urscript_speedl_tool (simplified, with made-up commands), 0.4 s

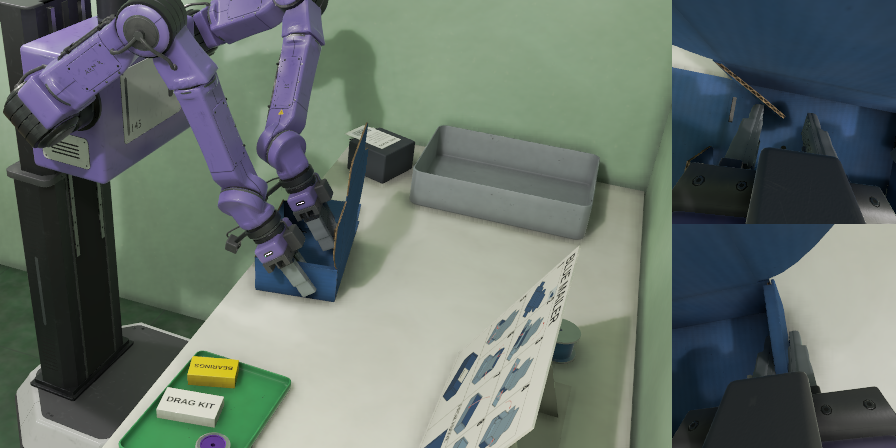R 7 883 1272, 59 80 -11, -18 0 -98, 13. L 45 872 1429, 50 86 -9, -16 -1 -99, 44. Base. Camera 1670, 3 51 86, 100 -7 0

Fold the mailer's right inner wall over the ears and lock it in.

right: speedl(in_tool([0.000, 0.000, 0.000, 0.00, 0.00, 0.00]), a=5)
right: rq_move(243)
left: speedl(in_tool([0.009, -0.166, -0.144, -0.17, 0.08, -0.10]), a=5)
left: rq_move(135)
set_base([0.000, 0.000, 0.000])
